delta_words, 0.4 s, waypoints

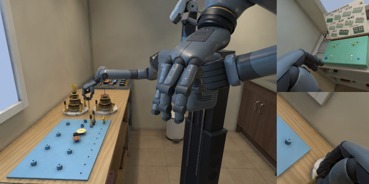R -359 453 1271, -5 100 -1, -99 -5 -16, 5, tips 17 36 123, 25 59 124, 6 55 125, -13 41 60. L 83 120 325, 0 100 0, 73 0 69, 96, tips 17 13 122, 29 -106 123, 6 -107 125, -18 -107 121. Base. Camera 596, 0 30 95, 100 -1 0

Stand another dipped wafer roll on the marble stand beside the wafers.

R right 33 up 5 away 135 tipaway 1 ccw 3 close 5t501505498i500497499m500498499r500500501 L right 0 B500500500
